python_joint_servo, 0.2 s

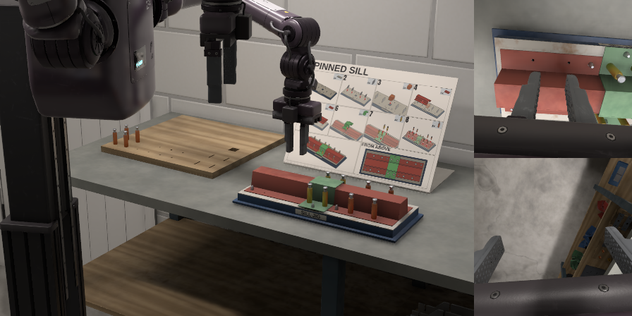R joints 2 137 27 126 -75 52 145, 349 -272 434, 0 0 -100, 0 100 0, 110. L joints 90 73 -107 109 -73 -6 12, 405 353 121, 1 0 -100, 92 -40 1, 27. Torso joints 843. Base. Camera 593 -1474 746, -17 93 -33, 98 18 -1
right.servo_j([0.030, 2.387, 0.474, 2.202, -1.311, 0.909, 2.526])
right.gripper.move(0.110)
left.servo_j([1.574, 1.281, -1.876, 1.911, -1.277, -0.102, 0.206])
left.gripper.move(0.027)
torso.move(0.843)
base.move(0.000, 0.000, 0.000)

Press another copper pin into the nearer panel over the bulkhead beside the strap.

left.servo_j([1.554, 1.470, -1.876, 2.038, -1.279, -0.144, 0.139])
